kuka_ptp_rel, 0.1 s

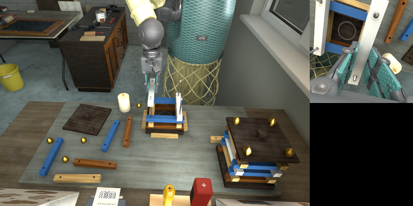R joints 151 27 18 121 -47 -45 37, 621 -232 1031, 0 0 -100, 6 -100 0, 21. Torso joints 642. Base. Camera 1260 -151 1514, -74 -8 -67, -11 99 0

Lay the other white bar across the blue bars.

PTP_REL {A1 -1.44, A2 -0.61, A3 -0.55, A4 0.13, A5 -0.94, A6 1.85, A7 0.66}
GRIP(0.0)
